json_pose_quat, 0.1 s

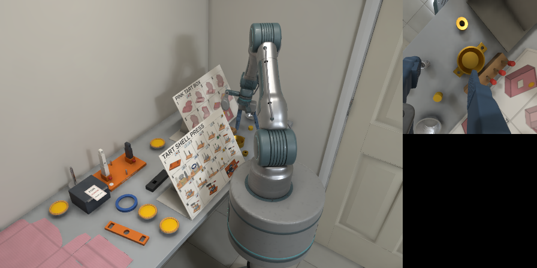R 239 -481 86, 10 16 -98, 98 14 12, 88. Base. Camera -8 939 1119, 24 -76 -60, -96 -30 0
{"arm": {"position": [0.239, -0.481, 0.086], "rotation": [0.015, -0.650, -0.754, -0.094], "gripper": 0.088}, "base": [0.000, 0.000, 0.000]}

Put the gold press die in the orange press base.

{"arm": {"position": [0.245, -0.483, 0.080], "rotation": [0.024, -0.746, -0.660, -0.079]}}
